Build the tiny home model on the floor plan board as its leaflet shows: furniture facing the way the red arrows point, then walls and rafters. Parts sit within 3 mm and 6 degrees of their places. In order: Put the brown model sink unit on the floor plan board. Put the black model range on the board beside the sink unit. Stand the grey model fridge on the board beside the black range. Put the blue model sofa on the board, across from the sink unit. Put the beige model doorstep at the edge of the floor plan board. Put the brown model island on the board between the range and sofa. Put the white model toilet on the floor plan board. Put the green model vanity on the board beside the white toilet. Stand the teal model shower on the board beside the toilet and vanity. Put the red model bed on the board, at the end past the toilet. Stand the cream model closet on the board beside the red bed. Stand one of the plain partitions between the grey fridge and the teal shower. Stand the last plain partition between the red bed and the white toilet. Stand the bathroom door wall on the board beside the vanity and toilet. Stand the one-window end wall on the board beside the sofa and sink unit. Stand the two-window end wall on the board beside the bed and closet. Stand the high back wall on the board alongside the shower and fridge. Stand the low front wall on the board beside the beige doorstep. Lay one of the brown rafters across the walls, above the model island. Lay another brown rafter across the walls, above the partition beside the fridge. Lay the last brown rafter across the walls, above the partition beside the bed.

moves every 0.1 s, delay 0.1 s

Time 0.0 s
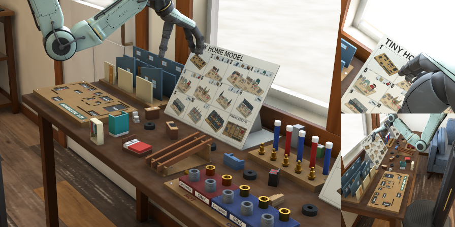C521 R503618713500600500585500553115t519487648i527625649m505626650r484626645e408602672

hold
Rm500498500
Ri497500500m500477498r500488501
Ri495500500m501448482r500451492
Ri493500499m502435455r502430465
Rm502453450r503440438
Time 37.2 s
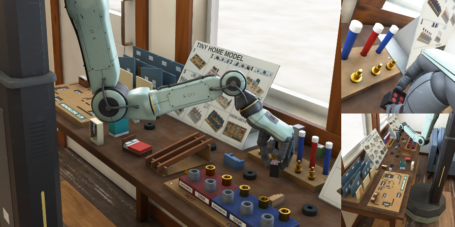C521 R571667592504600498591496459010t520535649i522575650m508554576r486551568e455628606

R500500500e506520500
Re506520500
R500500500e507519500
Re506516500
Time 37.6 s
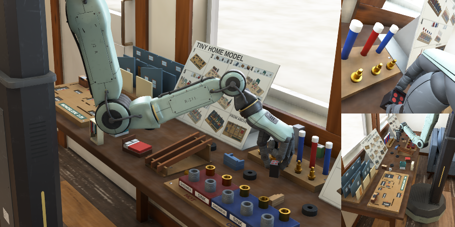C521 R571667593504600498591496459010t520535649i522575650m508554576r486551568e458637606

Rt502511497e506513500
Re505512500
Re505510500
Re504508500
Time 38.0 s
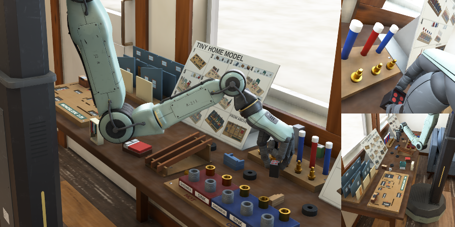C521 R571667593504600498591496459010t520535649i522575650m508554576r486551568e460644606

R500501500
Re501503500
hold
hold
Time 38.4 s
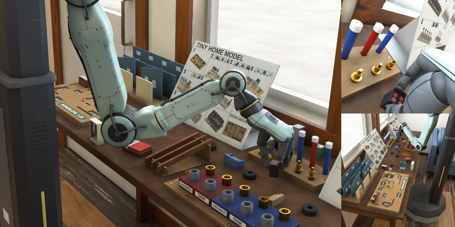C521 R571667592504600498591496459010t520535649i522575650m508554576r486551568e461646606

hold
hold
R496497505
R492494512500499500500
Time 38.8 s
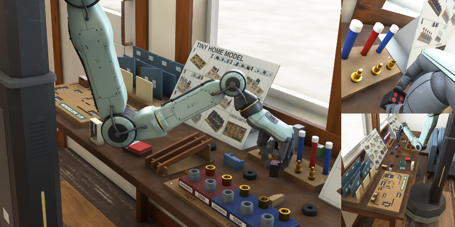C521 R571667593503600498591496459010t520535649i522575650m508554576r486551568e461646606

R485493523500497500500
R479493533500495500500
R474495540500494500500
R472496543500494501500
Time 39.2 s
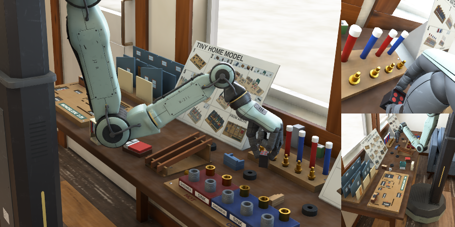C521 R563664604504600498593496464010t520535649i522575650m508554576r486551568e456647608

R471497544500494501500
R472497545501494501500
R472497545501494501500
R472497545501493501500
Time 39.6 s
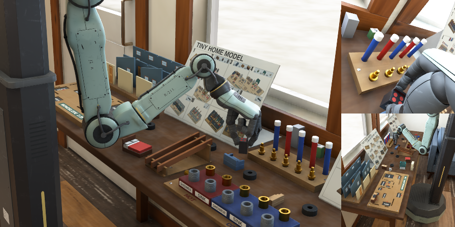C521 R551662624504600498596496473010t520535649i522575650m508554576r486551568e447648609

R471498544501493501500
R471497544501494501500
R471497545501494501500
R471498545501493501500
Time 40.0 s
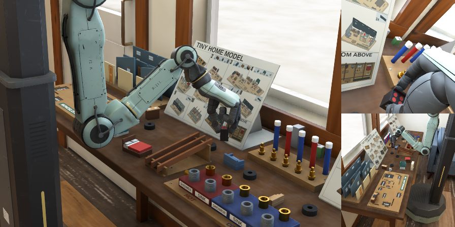C521 R538661644504600499598496482010t520535649i522575650m508554576r486551568e442649608

R471498544501493501500
R470498544501494501500
R470498544501494501500
R469499544501493502500
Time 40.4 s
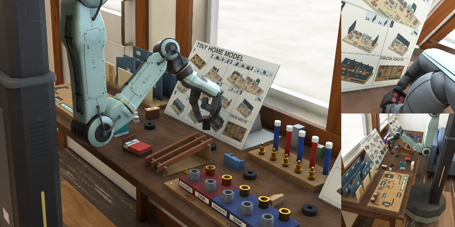C521 R525660663504600499600496491010t520535649i522575650m508554576r486551568e441649609

R469499543500493502500
R469499543500494501500
R468499543501494501500
R467499542501493501500
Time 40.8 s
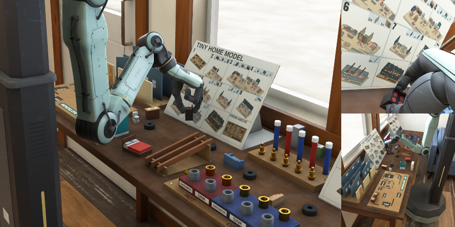C521 R511659682504600499600496501010t520535649i522575650m508554576r486551568e443649613

R467499542501493501500
R467500542501494502500
R467500542500494502500
R466500542500493501500
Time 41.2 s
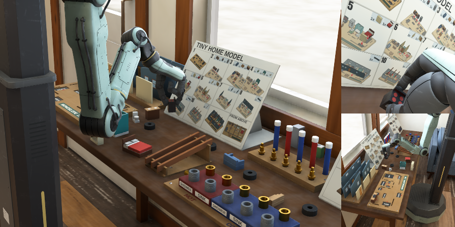C521 R496659701503600500599497510010t520535649i522575650m508554576r486551568e444648622

R465501541501493501500
R465501540501494501500
R465501540501494501500
R465501540500493501500i501491498
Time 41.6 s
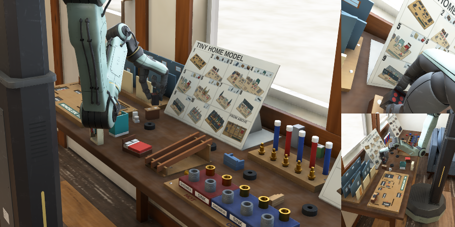C521 R483659716503600500598497518010t520535649i522575650m508554576r486551568e442646633

R464501539500493501500
R464501539501494501500
R464502539501494501500
R463502538501494501500
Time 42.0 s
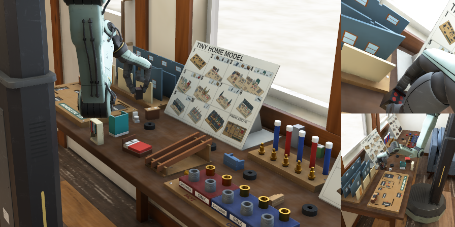C521 R465660736503600500596497529010t520536648i521576650m508554576r486551568e439642644

R463502537501493501500
R463502537501493501500
R463502538500494501500
R462502538500494501500
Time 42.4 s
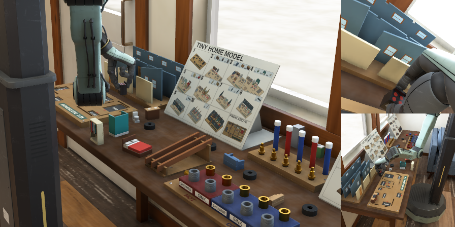C521 R451661751502600500593498537010t520536648i521576650m508554576r486551568e433636656

R462503537501493501500
R463503537501493501500
R464502536501494501500
R465503535501494501500
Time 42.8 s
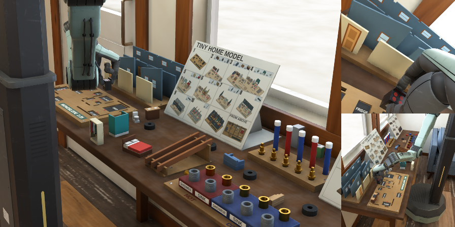C521 R432663770502600499588499547010t520536648i521576650m508554576r486551568e426627669

R467505533501495501500
R471506529501495500500
R480508521501496500500
R488508512
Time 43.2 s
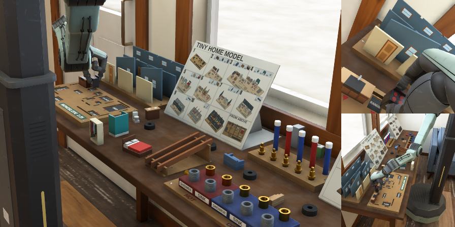C521 R418666783502600499585499553010t520536648i521576650m508554576r486551568e418615680

R495505506501499501500
hold
hold
hold
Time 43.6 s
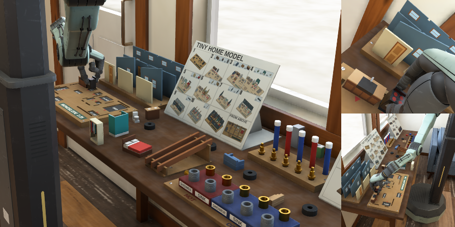C521 R416667785501600500584499554010t520536648i521576650m508554576r486551568e417611683

R500501501494497500500
R500503501489495500500
R500503501492497500500
R500503501
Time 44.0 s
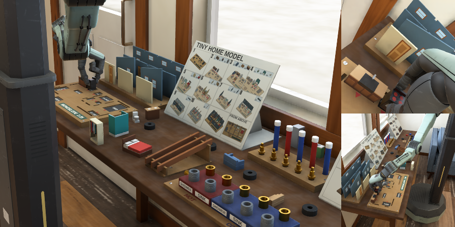C521 R416668785502599490581505558010t520536648i521576650m508554576r486551568e417607686

R500501503
R501500504
R501500503502500500500
R500501501504500499500
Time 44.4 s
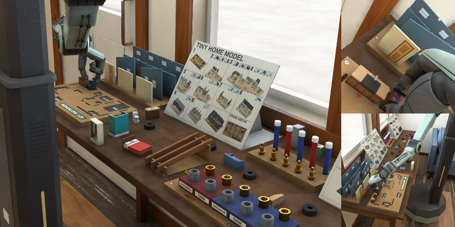C521 R416669786502599489581505558010t520536648i521576650m508554576r486551568e416603689

R500502497509500498500
R500503494512500498500
R501503494508500499500
R501503496503500499500
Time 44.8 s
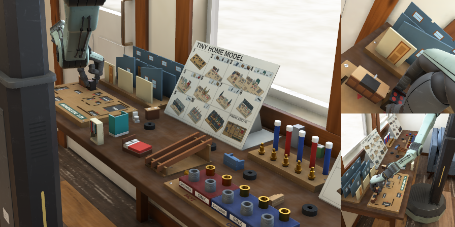C521 R416670785504600502581496558010t520535648i521575650m508554576r486551568e417613682

R500502498
hold
R500501499
hold
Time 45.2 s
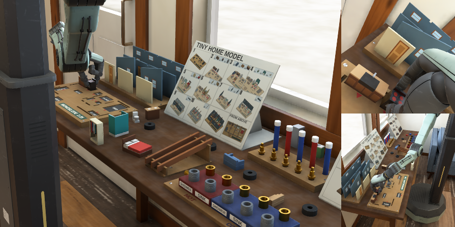C521 R416670785504600503581495558010t521535648i521575650m508554576r486551568e417615680

Rt501507499i501492498
Rt500502499i500497499
Rt500499500i500501500
R500501500
Ri500501500
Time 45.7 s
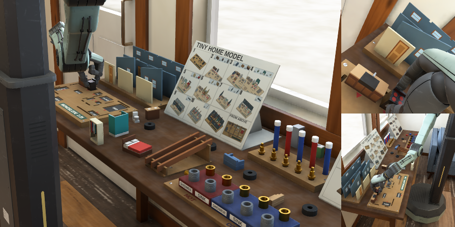C521 R416670785504600503581495558012t521534648i521576650m508554576r486551568e417615680

Rt500499500i500501500
Rt500497500i499503500
Rt500493500i499508500m500499504r500499503
Ri499507500m500498508r500498507
Rt499497500i499504499m500498509r500497508
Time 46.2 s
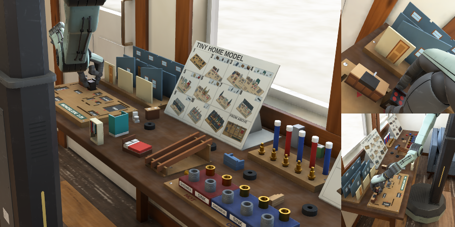C521 R416670785504600503581495558017t520531649i520580650m508553576r486551568e417615680

Rt499500500m500500507r500498508
Rm500501506
R500499500r500500503
R500495500
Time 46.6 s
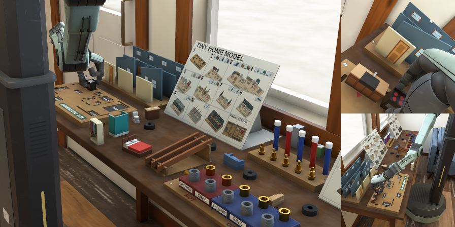C521 R416670785504600503581495558022t520528649i520585650m508552586r487548578e417615680

R500491500m499500502r500500501
R500486499
R500482499
R500483500
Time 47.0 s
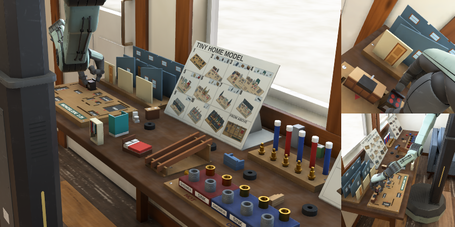C521 R416666785504600503581495558022t520528649i520585650m508552589r486548579e417615680

R500488501
R500495500
hold
hold
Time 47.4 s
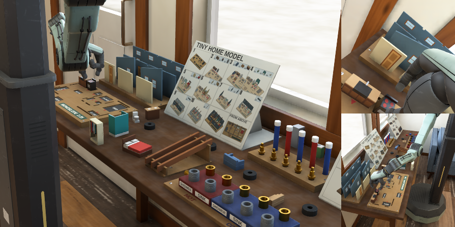C521 R416661785504600503581495558021t520528649i520585650m508552590r486548579e417615680

R500494500t500497500i500502500
R500487500
R500478500
R501472499
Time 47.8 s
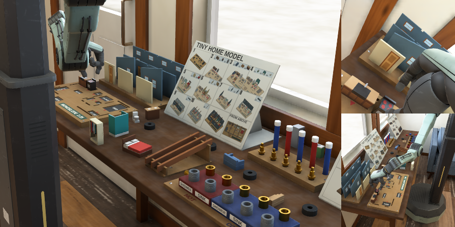C521 R416658785504600503581495558024t519526649i520586650m508552590r487548579e416614680

R500468500
R500469500
R500476500
R500485500
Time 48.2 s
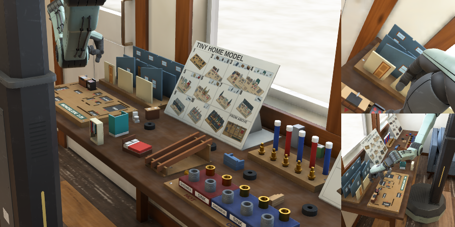C521 R416645785504600503581495558025t519525649i520587650m508552590r486548579e416612682

R500493500
hold
hold
R501499500
B500500493
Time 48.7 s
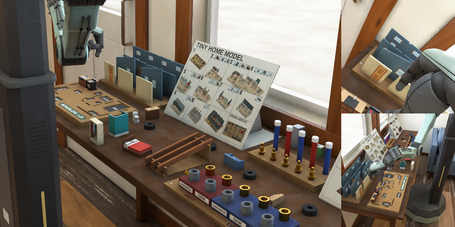C521 R416641785504600503581495558025t519525649i520587650m508552590r486548579e416611683

B500500481
R502500500 B500500467
B500500455
R502500500 B500500448
